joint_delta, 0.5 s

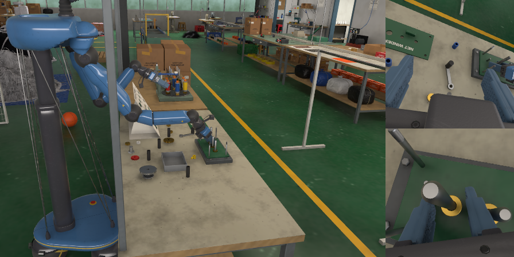R joints 18 30 62 18 -58 149, 720 -357 849, 61 9 -79, 14 -99 0, 41. L joints -23 14 126 0 -83 17, 581 4 1108, 77 -33 -54, -22 -94 25, 94. Torso joints 686. Base. Camera -159 -1866 1621, 42 83 -37, 90 -44 3

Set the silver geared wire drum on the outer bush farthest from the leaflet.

R500500587486417530493 B500500500
